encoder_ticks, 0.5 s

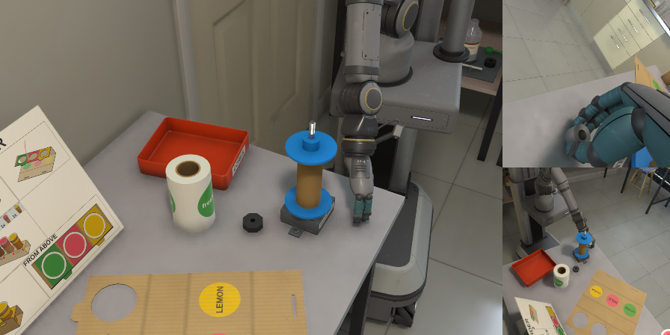R joints 24 27 24 120 36 -1 -53, 508 24 13, 0 0 -100, 98 19 0, 15, tips 12 24 104, 20 52 105, 5 53 106. Torso joints 441. Base. Camera 1316 75 831, -71 -23 -66, -29 96 -3
2318,2351,2323,3417,2455,2034,1450,15,12,24,104,20,52,105,5,53,106,441,0,0,2048

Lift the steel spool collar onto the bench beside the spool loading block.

2340,2357,2342,3412,2441,2043,1440,20,12,21,104,20,54,105,5,55,106,441,0,0,2048
